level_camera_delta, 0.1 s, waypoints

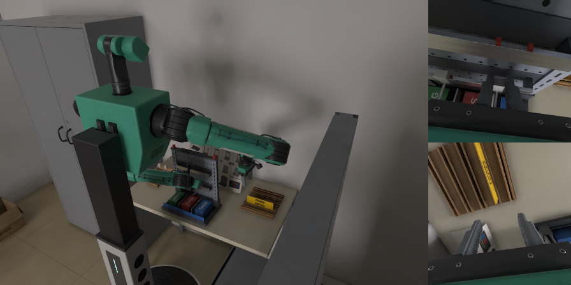R 151 963 1309, 4 100 3, -59 5 -81, 59. L -120 973 1309, 38 62 69, 87 1 -48, 19. Base. Camera 1149, -2 48 88, 100 4 0

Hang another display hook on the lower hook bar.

R500500500500498499500 L500500500500501501513 B500500500
